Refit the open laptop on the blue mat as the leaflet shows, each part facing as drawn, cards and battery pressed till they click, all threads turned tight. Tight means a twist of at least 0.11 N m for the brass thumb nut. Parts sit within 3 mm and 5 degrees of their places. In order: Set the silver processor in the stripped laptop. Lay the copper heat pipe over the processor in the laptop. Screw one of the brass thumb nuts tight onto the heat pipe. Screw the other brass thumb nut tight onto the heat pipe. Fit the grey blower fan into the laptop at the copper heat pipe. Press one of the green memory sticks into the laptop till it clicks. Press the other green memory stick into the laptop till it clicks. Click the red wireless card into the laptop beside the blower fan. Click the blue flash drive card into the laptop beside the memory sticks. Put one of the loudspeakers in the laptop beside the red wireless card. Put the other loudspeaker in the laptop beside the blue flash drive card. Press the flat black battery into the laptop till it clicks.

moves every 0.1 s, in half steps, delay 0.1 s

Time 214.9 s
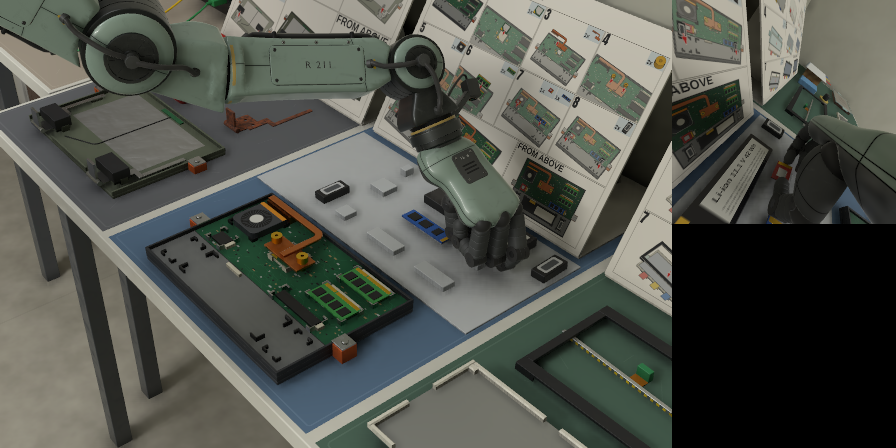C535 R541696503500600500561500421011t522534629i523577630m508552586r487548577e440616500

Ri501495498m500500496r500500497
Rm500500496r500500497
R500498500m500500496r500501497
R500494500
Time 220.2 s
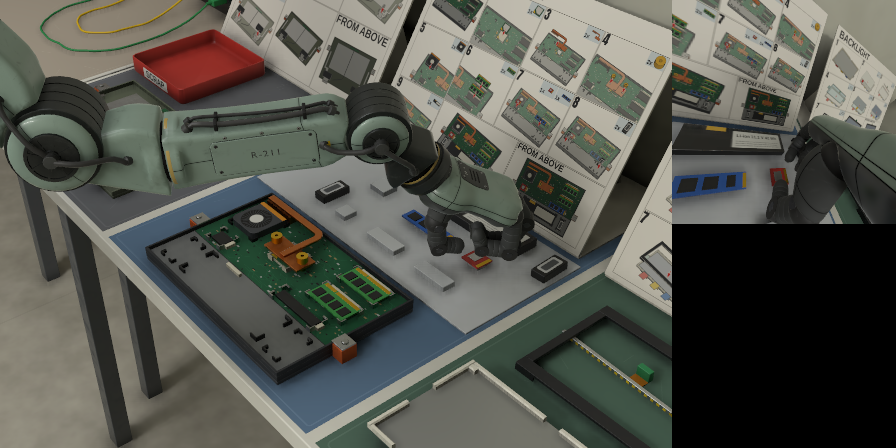C535 R540692502502599511599496512018t522531629i523582630m508553590r487549580e423634481

R502500500489450496500
R502504500491452494500
R500506500493458495500
R500504500496474497500
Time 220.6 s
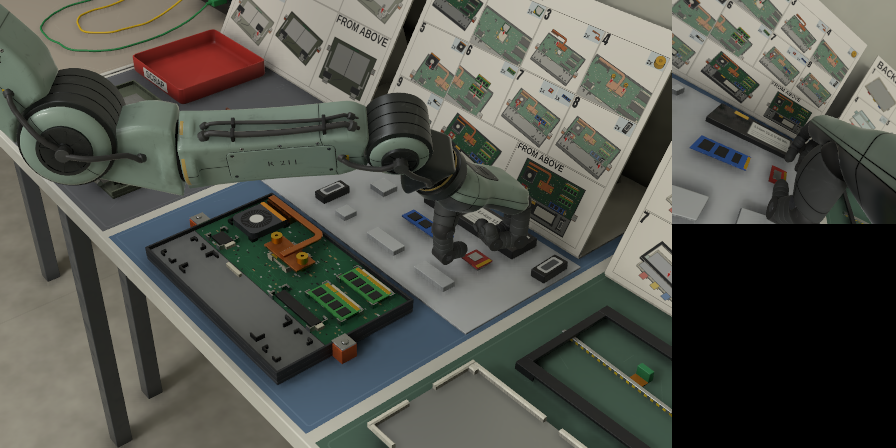C535 R540692502503600504587495549018t522531628i523582630m508553590r487549580e428630478

hold
hold
R498500500
hold
hold
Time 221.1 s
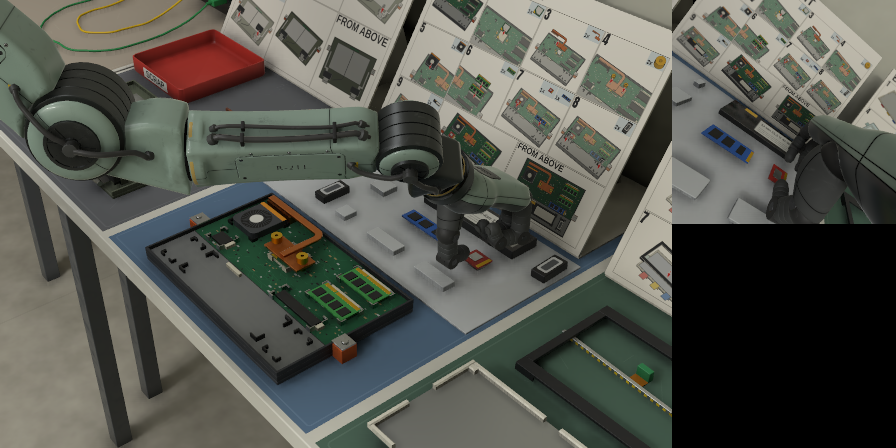C535 R540693502504600503581495558018t522531628i523582630m508553590r487549580e430628477

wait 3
R500506500
R500512502498498500500
R500514502
R500512500
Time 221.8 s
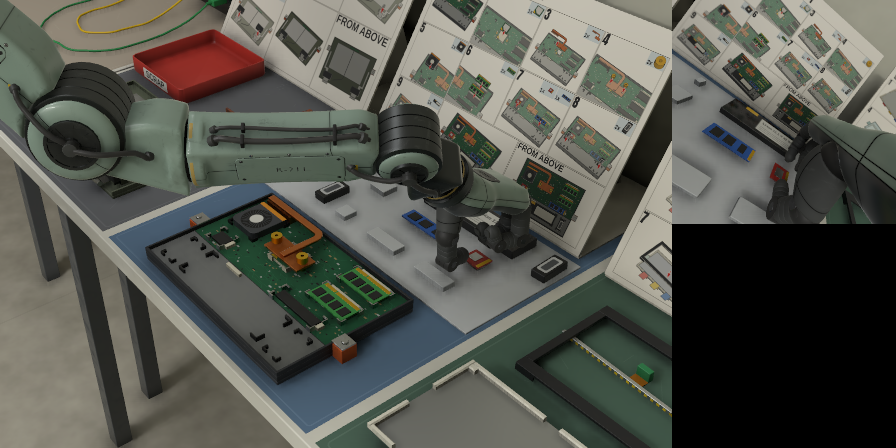C535 R540694502504600502581495559018t522531628i523582630m508553590r487549580e431628477

R500510500
R500506500
R500504500
hold
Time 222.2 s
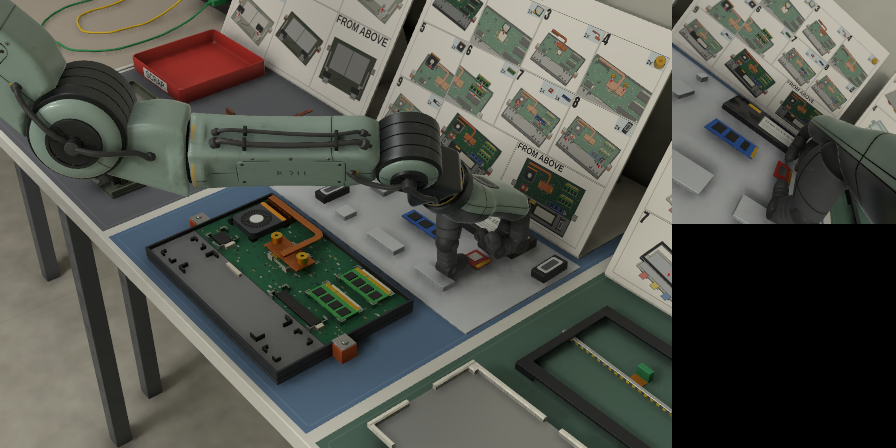C535 R540696502504600502581495559018t522531628i523582630m508553590r487549580e431628477

hold
Rt500501500i500499500
Rt500505500i501495500
hold
Ri501495500
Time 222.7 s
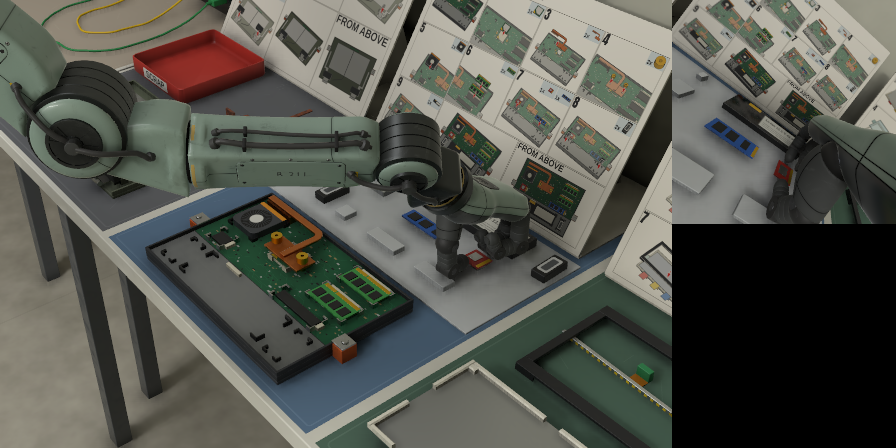C535 R540697502504600502581495559016t522532628i523581630m508553590r487549580e431628477

Ri500495500
Rt500501500i500495500
Rt500502500i500495500
Rt500500499i500499499m500500499r500500499
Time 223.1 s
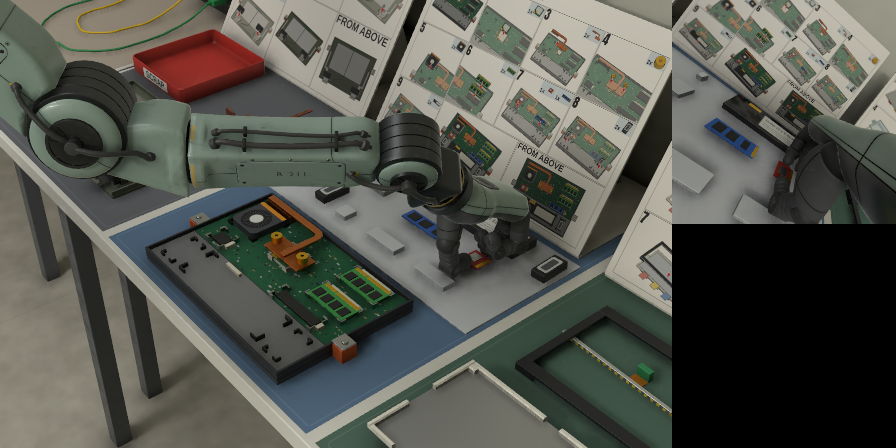C535 R540696502504600502581495559009t522535629i524575631m508553590r487549580e431628477

Rt500502499i501497498m500500497r500500497
Rt500504498i501496497m500499496r500500496
Rm500500496r500500496
R500500500t500506498i501493498m500500496r500500497
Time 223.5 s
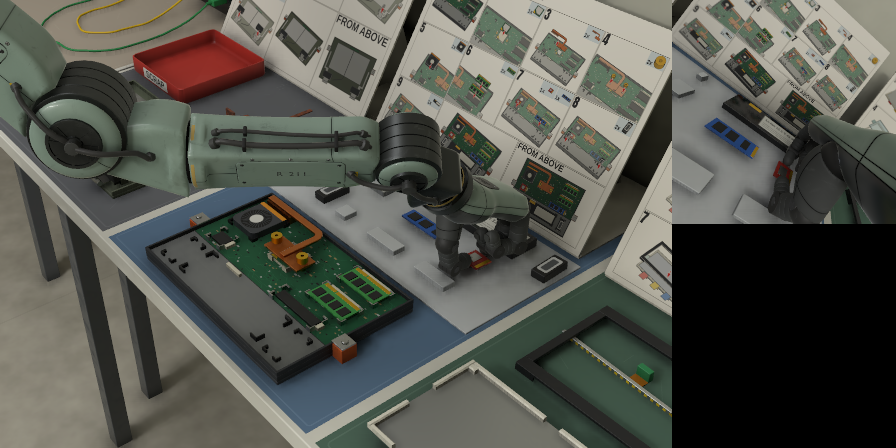C535 R540696502504600502581495559009t523536628i524575630m508552587r487549577e431628477

Rm500500496r500500497
Rm500500496r500500497
Rm500500496r500501497
R500498500m500500496r500501497
